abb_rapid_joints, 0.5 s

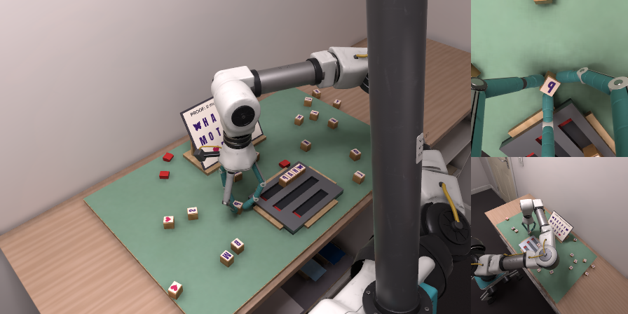R joints 132 42 -103 110 -71 89 -47, 499 -104 34, 0 0 -100, 39 -92 0, 20, tips 0 -14 197, 17 7 198, -16 6 198. Torso joints 154. Base. Camera 11 351 780, 55 -51 -66, -68 -73 0
MoveAbsJ [132.3,42.4,-103.0,110.3,-70.5,88.5,-47.4], vmax, fine, tool0;
g_MoveTo 19.8;
Set_thumb [0.0,-14.0,197.2];
Set_index [16.5,7.0,198.4];
Set_middle [-15.7,6.3,198.2];
Set_torso [153.7];
Set_base [0.0,0.0,0.0];

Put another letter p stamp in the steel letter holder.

MoveAbsJ [134.2,43.2,-101.7,109.8,-69.1,90.6,-47.6], vmax, fine, tool0;
g_MoveTo 4.9;
Set_thumb [0.0,-9.4,195.9];
Set_index [4.0,2.1,194.7];
Set_middle [-3.1,1.6,194.4];
Set_base [0.0,-0.1,0.0];
